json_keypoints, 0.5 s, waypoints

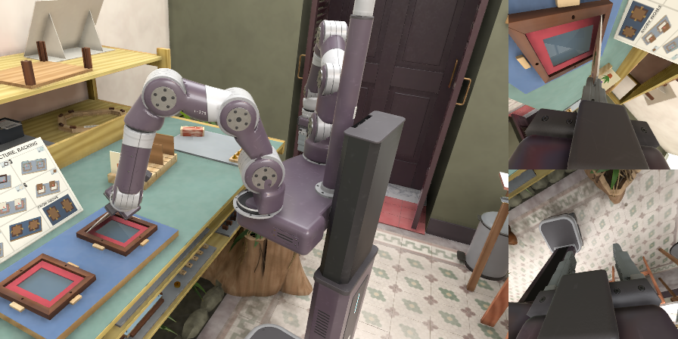R 224 -402 172, 0 -1 -100, -1 -100 1, 71. L 450 333 149, 70 -37 -61, 69 15 70, 3. Base. Camera -390 905 786, 49 -74 -46, -82 -57 6
{"right": {"points": [223.5, -400.7, 292.0, 224.5, -356.1, 171.7, 223.7, -447.4, 172.4]}, "left": {"points": [366.1, 376.7, 222.4, 457.9, 334.5, 156.7, 442.2, 331.2, 140.8]}, "base": [0.0, 0.0, 0.000]}

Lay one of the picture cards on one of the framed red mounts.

{"right": {"points": [223.5, -400.9, 292.0, 224.4, -356.2, 171.6, 223.7, -447.5, 172.4]}, "left": {"points": [368.8, 377.2, 223.8, 459.7, 335.2, 157.1, 445.8, 332.3, 143.0]}, "base": [0.0, -0.1, 0.000]}
